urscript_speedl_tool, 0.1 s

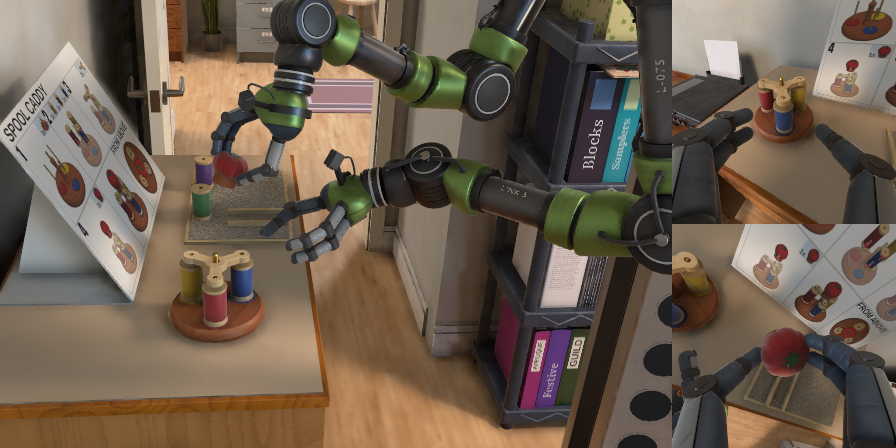R -133 484 1081, -61 79 6, -56 -48 68, 44, tips 0 -30 145, 12 30 147, -12 32 147. L -48 550 970, -79 34 -52, -51 12 85, 67, tips 0 43 145, 12 -42 146, -12 -42 146. Base. Camera 1629, 2 47 88, 100 -5 0

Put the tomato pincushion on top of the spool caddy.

speedl(in_tool([0.199, -0.110, -0.004, 0.24, 0.28, -1.00]), a=5) # right
rq_move(196) # right
set_thumb([0.000, 0.000, 0.000]) # right
set_index([0.000, 0.000, 0.000]) # right
set_middle([0.000, 0.000, 0.000]) # right
speedl(in_tool([0.000, 0.000, 0.000, 0.00, 0.00, 0.00]), a=5) # left
rq_move(118) # left
set_thumb([0.000, 0.000, 0.000]) # left
set_index([0.000, 0.000, 0.000]) # left
set_middle([0.000, 0.000, 0.000]) # left
set_base([0.000, 0.000, 0.00])
